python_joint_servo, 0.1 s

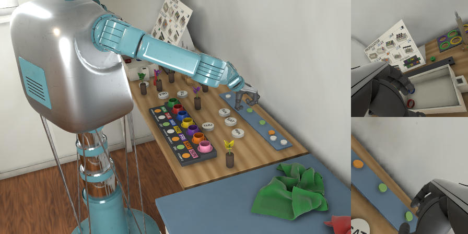R joints 58 56 -85 86 32 -47 75, 522 -374 79, -1 1 -100, 95 -31 -1, 21, tips 17 22 107, 17 72 108, 6 43 74. L joints 19 57 -8 112 45 -77 28, 471 399 243, 0 0 -100, -100 -8 0, 47, tips 15 -16 125, 21 -78 126, 4 -78 126. Torso joints 413. Base. Camera -688 -1311 983, 56 64 -52, 72 -69 -8
right.servo_j([1.013, 0.974, -1.490, 1.506, 0.550, -0.824, 1.304])
right.gripper.move(0.021)
right.move_thumb(0.017, 0.022, 0.107)
right.move_index(0.017, 0.072, 0.108)
right.move_middle(0.006, 0.043, 0.074)
left.servo_j([0.324, 0.993, -0.142, 1.951, 0.791, -1.339, 0.485])
left.gripper.move(0.047)
left.move_thumb(0.015, -0.016, 0.125)
left.move_index(0.021, -0.078, 0.126)
left.move_middle(0.004, -0.078, 0.126)
torso.move(0.413)
base.move(0.000, 0.000, 0.000)

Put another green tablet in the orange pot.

right.servo_j([1.009, 0.896, -1.475, 1.252, 0.616, -0.724, 1.240])
right.move_middle(0.006, 0.044, 0.074)
left.move_thumb(0.015, -0.015, 0.125)
left.move_index(0.021, -0.077, 0.126)
left.move_middle(0.004, -0.078, 0.125)
